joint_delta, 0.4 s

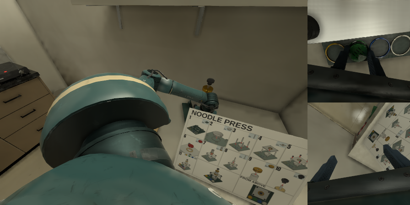R joints 132 27 -115 104 -55 79 -115, 407 -90 360, 0 0 -100, 0 100 0, 110. L joints 59 56 -80 87 -117 71 78, 496 360 39, 13 11 -98, 67 -74 1, 42. Torso joints 473. Base. Head 66 42. Camera 63 77 588, 30 69 -66, 92 -40 0

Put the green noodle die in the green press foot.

L496498499495499495498490 B500500500
